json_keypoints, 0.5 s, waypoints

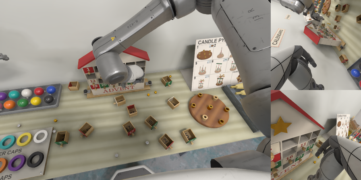R 530 -62 187, 22 11 -97, 46 -89 0, 38, tips 13 14 134, 16 88 135, 7 47 80, -11 44 71. L 588 426 342, 62 8 -78, -14 99 -1, 34, tips 13 -16 134, 16 -86 135, 7 -47 80, -11 -43 71. Base. Camera 128 -11 660, 59 -11 -80, -18 -98 0
{"right": {"points": [503.9, -74.8, 303.3, 516.9, -35.9, 186.9, 543.4, -87.1, 187.0], "thumb": [12.6, 13.9, 133.8], "index": [16.4, 88.3, 135.2], "middle": [6.9, 47.2, 80.1], "ring": [-11.0, 43.6, 71.0]}, "left": {"points": [513.8, 416.5, 435.8, 584.6, 453.2, 342.1, 592.1, 399.3, 342.4], "thumb": [12.8, -15.5, 133.9], "index": [15.9, -85.7, 135.3], "middle": [7.1, -46.7, 79.8], "ring": [-10.6, -43.3, 71.3]}, "base": [0.0, 0.0, 0.000]}

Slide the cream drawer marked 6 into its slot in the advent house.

{"right": {"points": [521.7, -23.0, 316.6, 492.0, -15.7, 197.0, 538.3, -50.0, 197.3], "thumb": [12.9, 13.7, 133.8], "index": [16.5, 88.5, 135.3], "middle": [6.9, 47.4, 79.5], "ring": [-11.0, 43.5, 71.0]}, "left": {"points": [514.0, 416.5, 435.8, 584.7, 453.6, 342.1, 592.3, 399.2, 342.4], "thumb": [13.0, -15.2, 133.8], "index": [15.9, -86.2, 135.2], "middle": [7.1, -46.7, 79.9], "ring": [-10.6, -43.3, 71.4]}}
